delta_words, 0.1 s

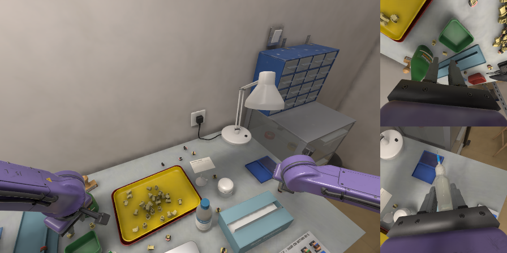R 335 523 386, 31 80 52, 86 0 -51, 34. L -337 538 245, -32 94 13, -38 -1 -92, 27. Base. Camera 669, 0 60 80, 100 0 0

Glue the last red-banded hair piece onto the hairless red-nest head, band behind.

R near 1 tipaway 0 close 1 L left 74 down 16 near 11 cw 23 B500500500
